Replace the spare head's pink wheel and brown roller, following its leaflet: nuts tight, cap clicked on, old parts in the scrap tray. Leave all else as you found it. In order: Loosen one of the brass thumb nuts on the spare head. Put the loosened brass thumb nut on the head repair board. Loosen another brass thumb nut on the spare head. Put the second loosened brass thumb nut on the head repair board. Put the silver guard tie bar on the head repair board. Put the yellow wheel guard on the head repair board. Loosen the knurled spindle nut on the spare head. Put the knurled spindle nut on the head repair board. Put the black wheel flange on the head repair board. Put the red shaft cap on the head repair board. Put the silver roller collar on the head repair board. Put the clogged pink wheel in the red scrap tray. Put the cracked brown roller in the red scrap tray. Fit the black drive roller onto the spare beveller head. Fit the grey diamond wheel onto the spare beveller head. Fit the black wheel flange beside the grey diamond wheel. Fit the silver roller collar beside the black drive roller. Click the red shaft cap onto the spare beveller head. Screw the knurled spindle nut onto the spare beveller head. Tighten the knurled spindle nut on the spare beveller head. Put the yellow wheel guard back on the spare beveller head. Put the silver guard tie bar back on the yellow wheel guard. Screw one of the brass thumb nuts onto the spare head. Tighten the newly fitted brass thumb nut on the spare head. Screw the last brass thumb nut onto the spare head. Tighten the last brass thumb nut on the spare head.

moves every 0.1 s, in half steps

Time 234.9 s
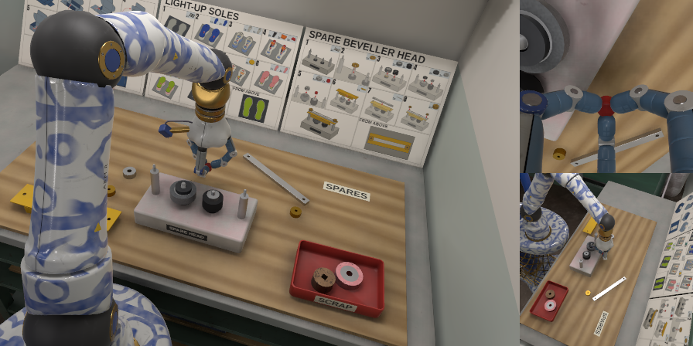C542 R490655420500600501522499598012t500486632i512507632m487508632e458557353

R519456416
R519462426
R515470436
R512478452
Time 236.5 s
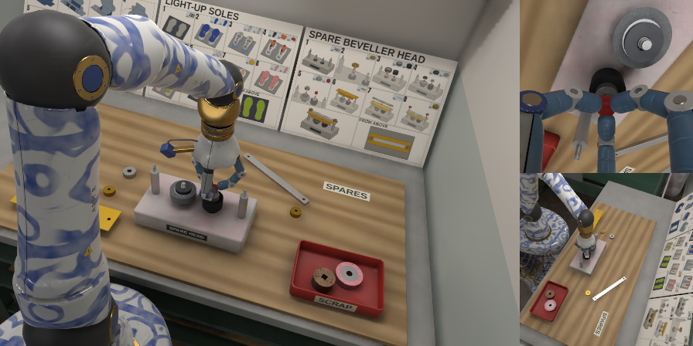C542 R495650400500600500522500598012t500486632i512506632m487507632e461550336

R500508500
Rt500516488i480490482m520487482
Rt500515488i481491483m518487483
Rt500517487i478489480m521486480
R501502498t500515488i481491483m518487483
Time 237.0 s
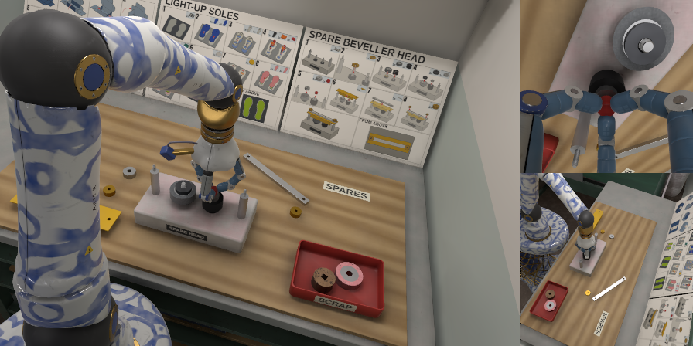C542 R495651400500600500522500598012t500486632i512507632m487507632e461551336

R501506498
R501510498t500516488i479490482m520486482
R501512498t500518485i477488478m522485478
R501514498t500519484i475487475m524484475
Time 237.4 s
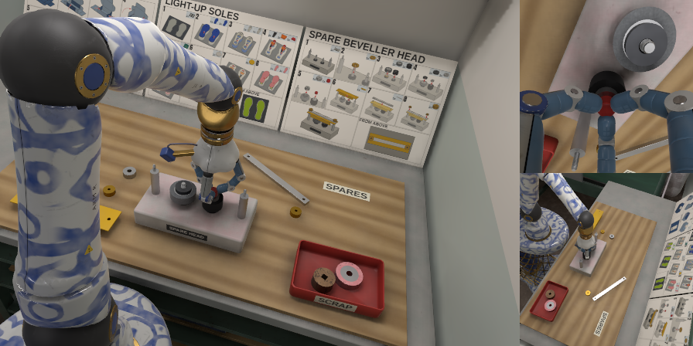C542 R495652400500600500522500598012t500486632i512507632m487508632e461551337

Rt500520483i474486474m525483474
Ri475486474m526485474
hold
hold
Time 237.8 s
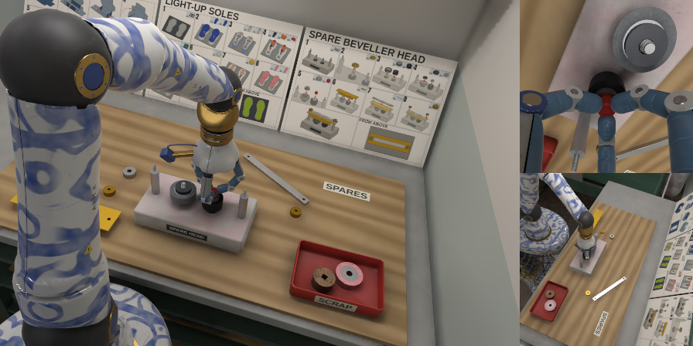C542 R495653400501600500522500598012t500487632i512507631m487508631e461551337

R501506498
R501500498
R501496498
R501494498
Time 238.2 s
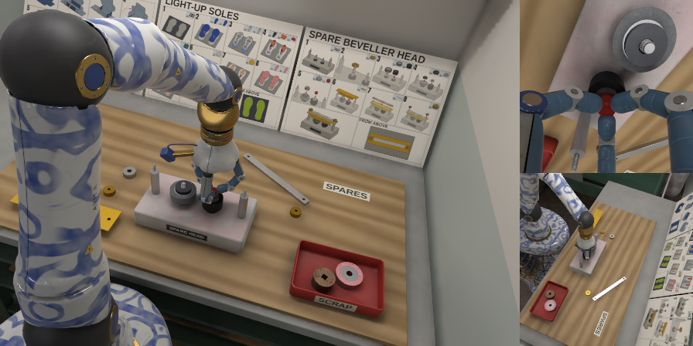C542 R495653400500600500522500598012t500487632i512507632m487508632e461551337

hold
R501494498
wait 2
R503496500
R503498500t500516487i479488481m521487481
R501500498t500506496i492495495m508495495
Rt500499500i500500501m500500501
Ri501501500m499501500
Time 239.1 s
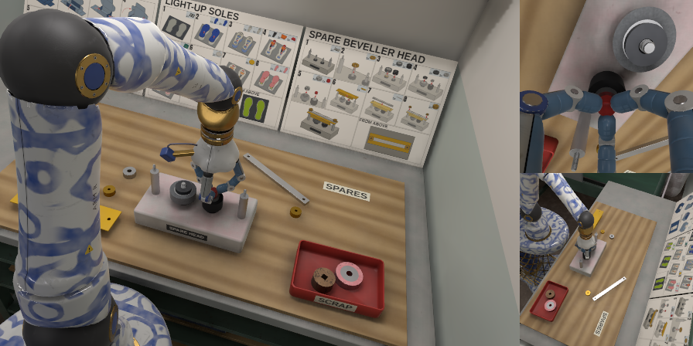C542 R495652400500600500522500598012t500486632i512507632m487508632e461551337

Rt500498500i502501500m498501500
Rt500497500i502501499m498501499
Rt500493500i504503500m495502500
Ri505503500m494502500
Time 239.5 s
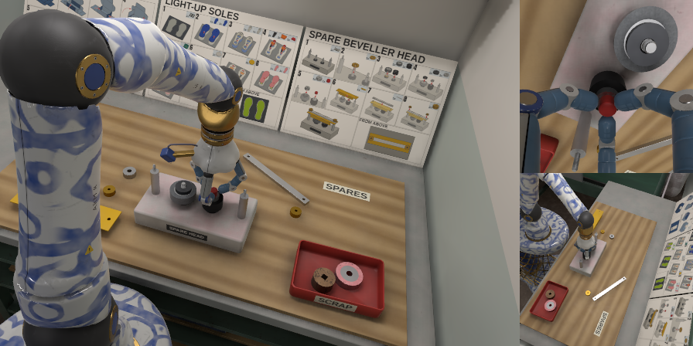C542 R495653400500600500522500598022t500481633i516509632m484510632e461551337

Rm497501500
Rt500499500i502501500m499500500
R502496501
R502486501
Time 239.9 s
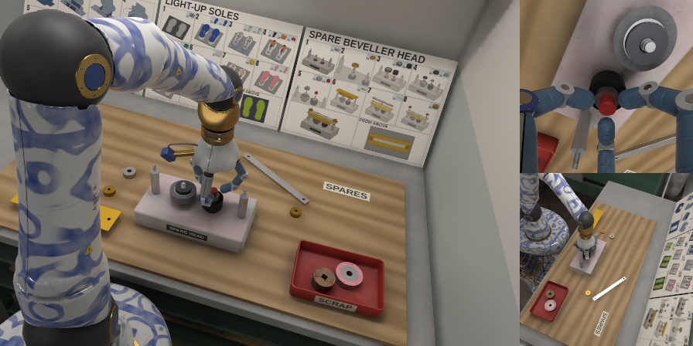C542 R495652400500600500522500598027t500478633i519511632m481511632e461551337

R500474500
R498464499
R500464500
R500478500
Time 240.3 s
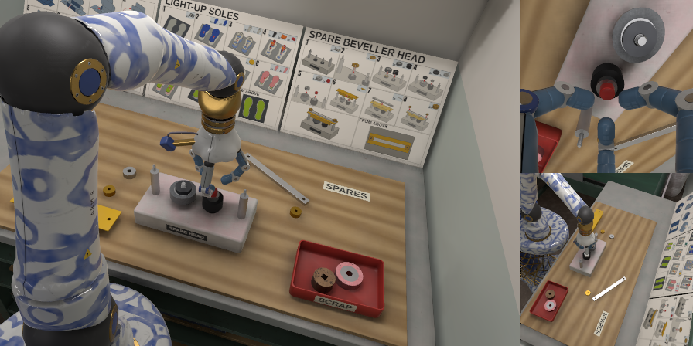C542 R495645400501600500522500598027t500479633i519511632m481511632e461550333

R500492500
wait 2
Rm500500501
Rt500493506i506504506m494504506
Rt500478514i522513515m478513515
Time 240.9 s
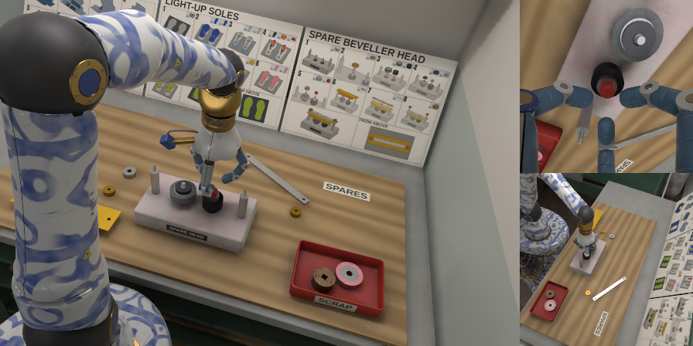C542 R495645400500600500522500598034t500475636i522513636m478512636e461550333

Rt500459515i537522515m463522515
Rt500451508i543525508m456525508
Rt500464501i533519500m467519500
Rt500479497i518510497
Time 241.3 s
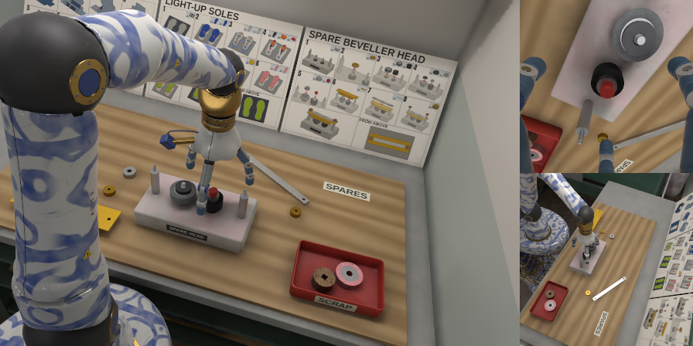C542 R495645400500600500522500598139t500423648i568539648m433539648e461550333

hold
hold
hold
hold
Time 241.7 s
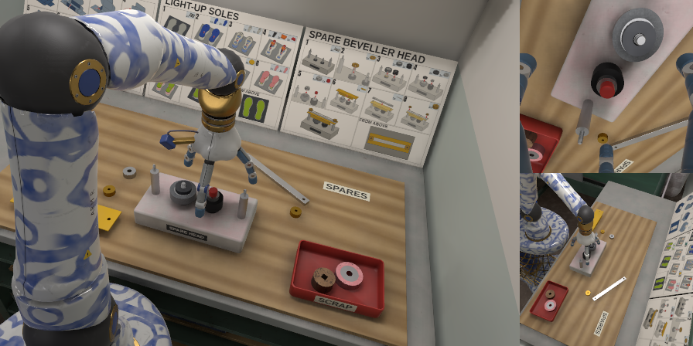C542 R495645400500600500522500598142t500418646i571541647m429541647e461550333

R493496505t500505500i497499500m502499500
R485492508502500501500t500512500i493496500m507496500
R478488513502498501500t500512500i490494500m510494500
R473484516500496500500t500510500i490494500m509495500
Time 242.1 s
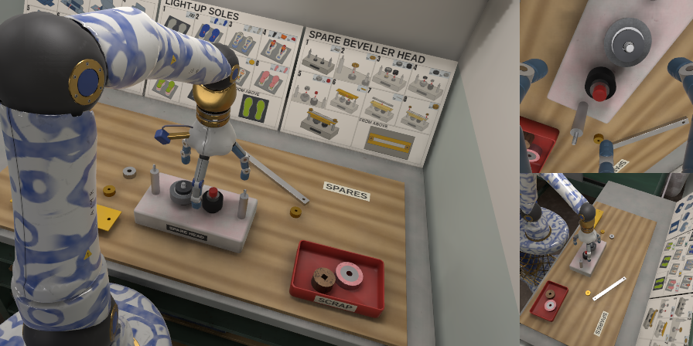C542 R492643402500600500521500598126t500430647i562536647m438536647e460550333

R466482521499492502500t500507500i490494500m509495500
R459480523499486502500i490494500m509495500
R454478526500478500500t500504500i490494500m509495500
R447478531500470500500t500505500i490494500m509495500
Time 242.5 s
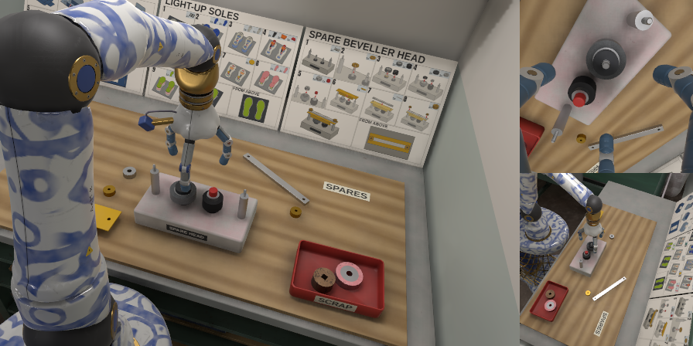C542 R484639406500600500511500599107t500436647i552530647m447531647e459550333

R443480533502466501500t500507500i490494500m509495500
R442482534502464501500t500508500i490494500m509494500
R440484536500462500500t500508500i490494500m509494500
R440488536500462500500t500508500i490494500m510494500
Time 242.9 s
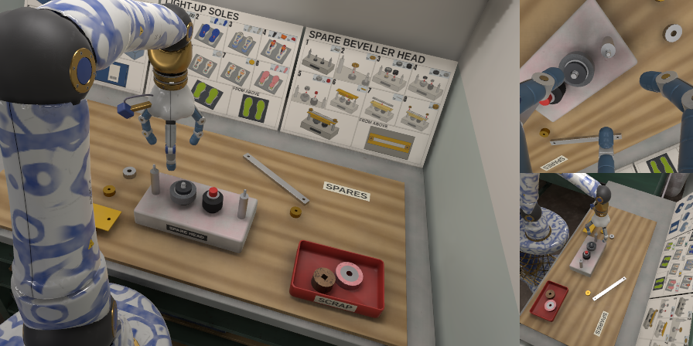C542 R472635413500600500485500599084t500445647i540523647m457524647e457550336

R440494536500464500500t500508500i489494500m510494500
R439500534502464501500t500508500i489494500m511494500e478508529
R439508534502464501500t500511500i489494500m511494500
R439516534500462500500t500512500i495497500m510494500
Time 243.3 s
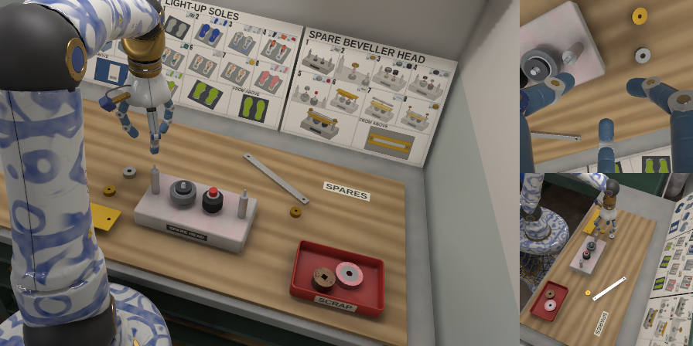C542 R457636421500600500456500590054t500458647i526515647m471516647e452552342

R446526532500464500500t500512500i496498500m506497500
R450534531502464501500t500512500m504498500
R457544526502464501500t500504499i493496498m507496498
R465554520500464500500t500515495i479488490m521488490
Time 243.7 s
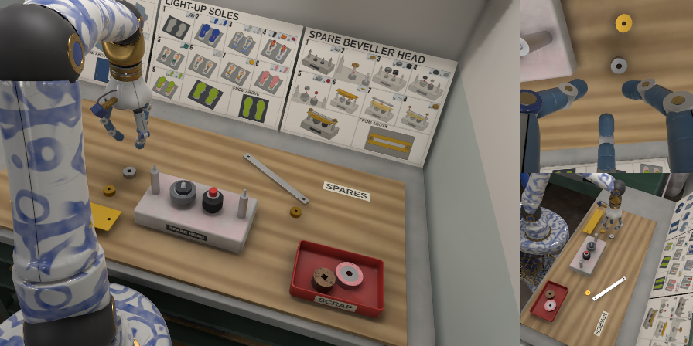C542 R447644427500600499434500575037t500470646i521512646m479512646e449555349

R471560515500466500500t500503500i501500500m500500499
R480560511502470501500t500510497i491495496m509495496
R488554508502478501500t500496503i511506505m489506505
R493548505502484501500t500497502
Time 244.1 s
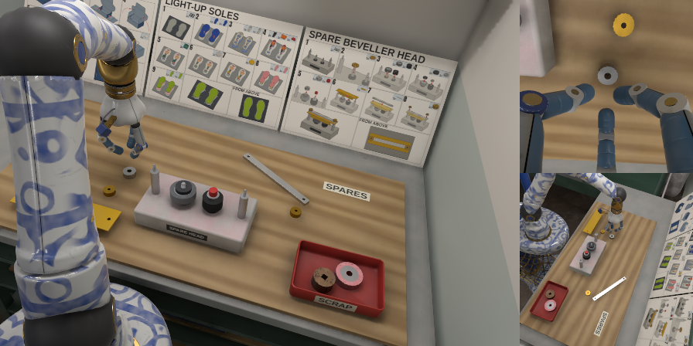C542 R443656430500600499420500561026t500476645i517510645m483510645e447559355

R496542502502490501500i509505503m491505503
R497536500500494500500
R499526502
R500520500
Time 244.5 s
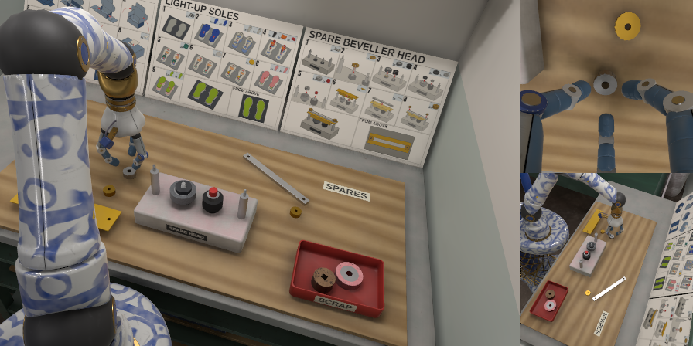C542 R442663430500600499418500557037t500473647i523513647m477513646e446561359

R501510498
hold
hold
R500512500503500500500
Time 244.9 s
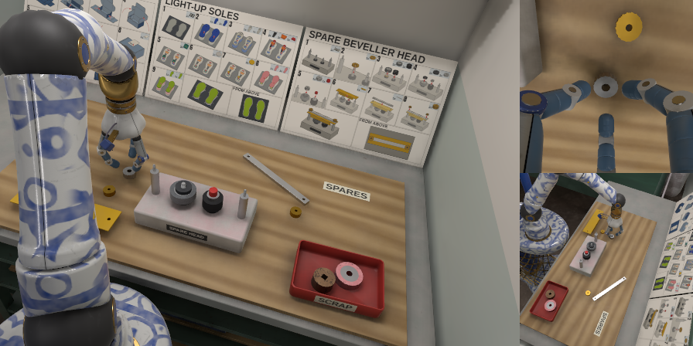C542 R442664430500600500418500557038t500473647i523513647m477513646e446561359

R500524497503498500500
R500528497
R501526498
R500524500
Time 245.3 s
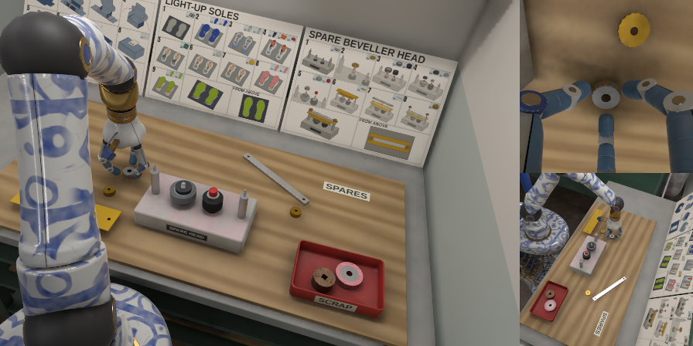C542 R442670430500600500418500557038t500473647i523513647m477513646e446562361

R500518500
R500510500
hold
hold
Rt500506500i496498500m504498500
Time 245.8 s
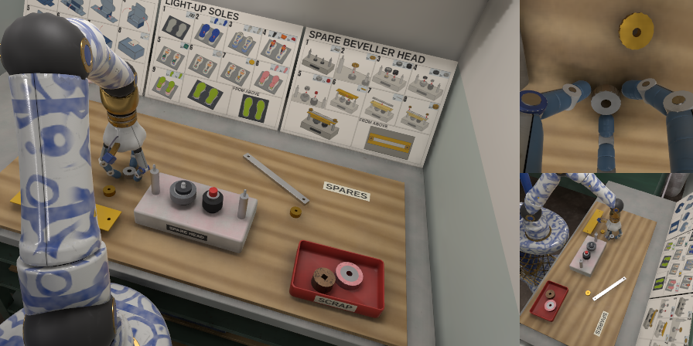C542 R442672430500600500418500557038t500473647i523513647m477513646e446563362

hold
Ri496498500m504498500
Rt500502499i499499499m501499499
Rt500507497i492496497m507496497
Rt500513494i485491492m515491492
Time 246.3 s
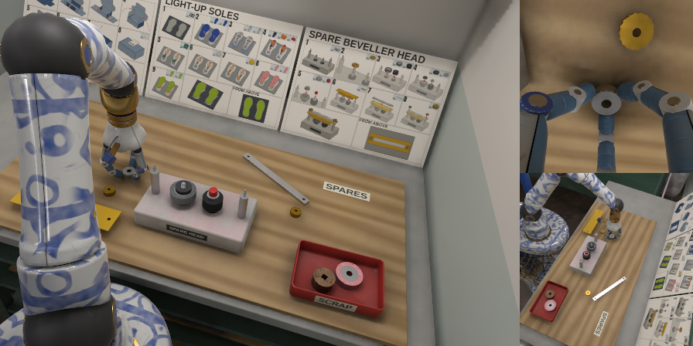C542 R442672430500600500418500557027t500479646i519511646m481511646e446563362

Ri487492494m514492494
Rt500512495i486492493m515492493
Ri485491492m515491492
Rt500513495i484491492m515491492
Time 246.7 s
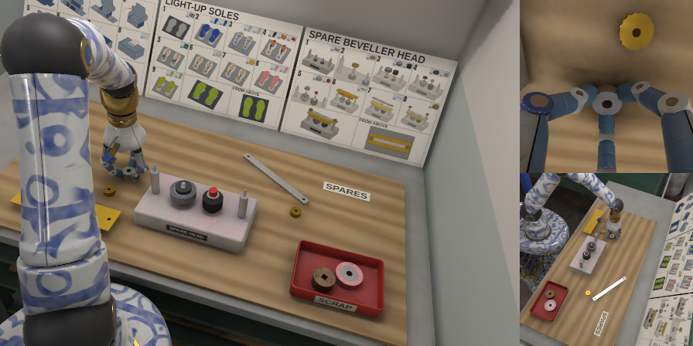C542 R442672430500600501418500557023t500481646i517510645m483510645e446563362

Rt500513494m516490491
Ri483490491
Rm517490491
R500490500
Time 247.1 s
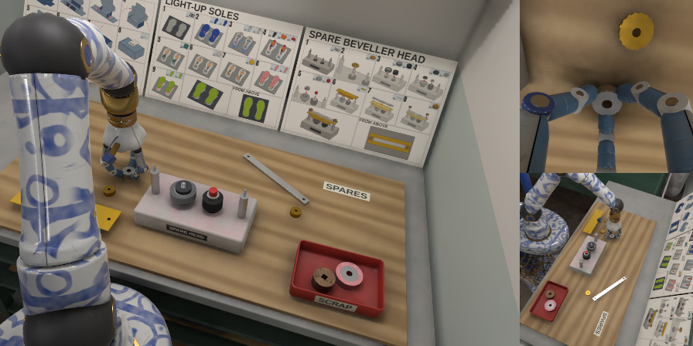C542 R442672430500600500418500557023t500481646i517510645m483510645e446563362

R500474500t500514494
R504454498500492500500
R507436495500480500500
R513420490500460500500t500515492i481489489m519489489
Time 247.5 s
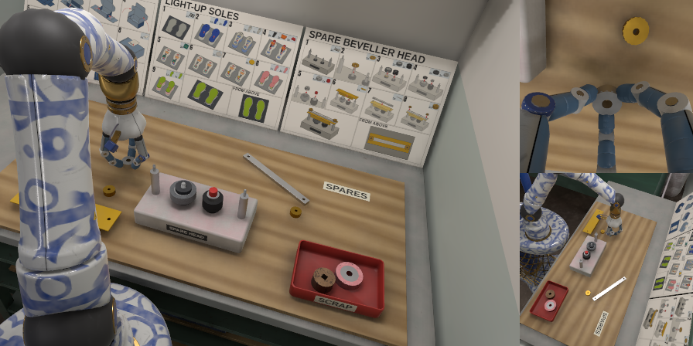C542 R443663429500600501414500551023t500481646i517510645m483510645e448560358

R523410483500438500500i482489490m518490490
R539408473500424500500t500514493m517490491
R553414463498416499500
R566428454498414499500t500515493i481489489m519489489
